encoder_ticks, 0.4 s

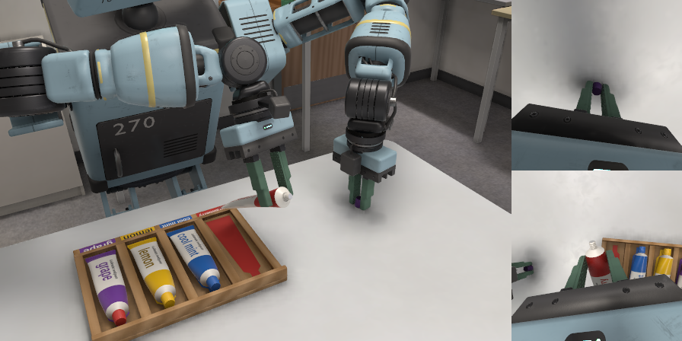R joints 139 2 -96 83 -94 81 -116, 554 75 131, 42 4 -91, 29 -95 9, 36. L joints -23 137 40 107 112 -63 148, 498 284 16, 0 -1 -100, 98 22 0, 17. Torso joints 383. Base. Camera 1117 -204 553, -78 35 -51, 43 90 -5
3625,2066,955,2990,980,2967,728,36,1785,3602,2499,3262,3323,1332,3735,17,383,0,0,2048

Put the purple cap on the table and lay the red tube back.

3561,2082,963,2902,1084,3023,729,30,1783,3603,2498,3262,3322,1334,3735,31,383,0,0,2048
